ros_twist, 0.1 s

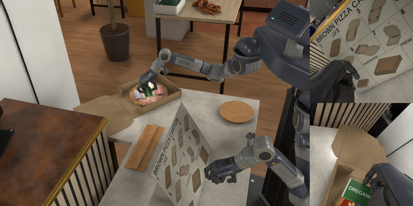R 459 -552 90, 0 1 -100, 100 -5 0, 25, tips 16 19 107, 17 74 107, 6 45 63, -10 43 56, -22 42 51. L 402 172 147, 10 0 -99, -88 47 -9, 38, tips 15 -10 113, 15 -83 114, 6 -44 74, -10 -40 66, -21 -39 59. Base. Camera 824 815 1121, -22 -75 -62, -95 32 -5

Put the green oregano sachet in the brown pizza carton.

right_twist: {linear: {x: -0.033, y: -0.084, z: -0.125}, angular: {x: 0.03, y: 0.00, z: -0.20}}
right_gripper: {position: 0.010}
right_thumb: {thumb_x: 0.000, thumb_y: 0.000, thumb_z: 0.000}
right_index: {index_x: 0.000, index_y: 0.000, index_z: 0.000}
right_middle: {middle_x: 0.000, middle_y: 0.000, middle_z: 0.000}
right_ring: {ring_x: 0.000, ring_y: 0.000, ring_z: 0.000}
right_little: {little_x: 0.000, little_y: 0.000, little_z: 0.000}
left_twist: {linear: {x: -0.008, y: 0.004, z: 0.006}, angular: {x: 0.00, y: 0.00, z: 0.00}}
left_gripper: {position: 0.038}
left_thumb: {thumb_x: 0.000, thumb_y: 0.000, thumb_z: 0.000}
left_index: {index_x: 0.000, index_y: 0.000, index_z: 0.000}
left_middle: {middle_x: 0.000, middle_y: 0.000, middle_z: 0.000}
left_ring: {ring_x: 0.000, ring_y: 0.000, ring_z: 0.000}
left_little: {little_x: 0.000, little_y: 0.000, little_z: 0.000}
cmd_vel: {linear: {x: 0.000, y: 0.000}, angular: {z: 0.00}}
